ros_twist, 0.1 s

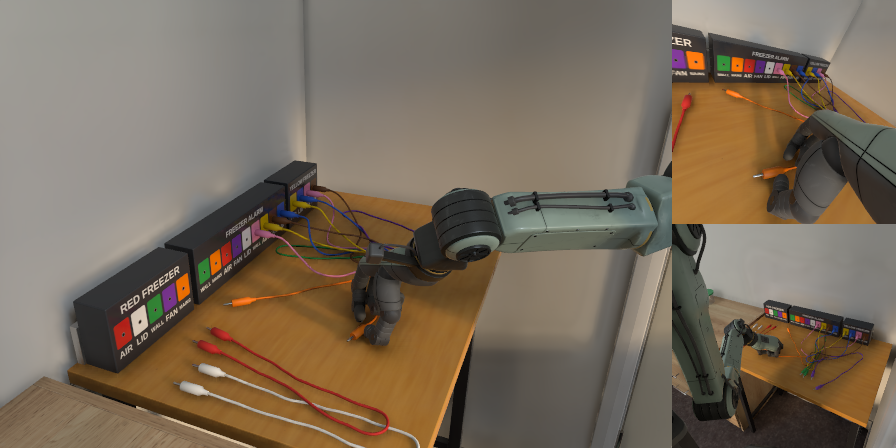R 438 155 -2, 20 19 -96, 69 -72 0, 14, tips 22 31 129, 24 77 130, 8 53 89, -13 48 79. Camera 131 798 494, 44 -80 -41, -88 -48 0

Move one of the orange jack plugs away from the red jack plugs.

twist: {linear: {x: 0.000, y: 0.000, z: 0.062}, angular: {x: 0.00, y: 0.01, z: -0.04}}
gripper: {position: 0.014}
thumb: {thumb_x: 0.000, thumb_y: 0.024, thumb_z: 0.000}
index: {index_x: 0.000, index_y: 0.000, index_z: 0.000}
middle: {middle_x: 0.000, middle_y: 0.000, middle_z: 0.000}
ring: {ring_x: 0.000, ring_y: 0.000, ring_z: 0.000}
